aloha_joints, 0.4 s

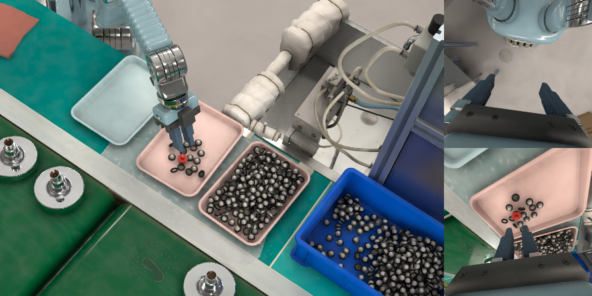R joints 95 -4 20 73 1 74 -18, 183 -701 83, 15 -27 -95, 85 52 -1, 20. L joints -63 17 -11 70 -9 110 51, 312 -19 188, 0 0 -100, 0 100 0, 94. Torso joints 245. Camera -7 -1632 1511, 16 53 -83, 98 -18 8
[-1.107, 0.297, -0.185, 1.215, -0.163, 1.912, 0.891, 1.00, 1.651, -0.066, 0.343, 1.272, 0.017, 1.287, -0.313, 0.22, 0.245]

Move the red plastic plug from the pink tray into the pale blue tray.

[-1.107, 0.297, -0.185, 1.215, -0.163, 1.912, 0.891, 1.00, 1.643, -0.053, 0.355, 1.280, -0.014, 1.230, -0.193, 0.22, 0.245]
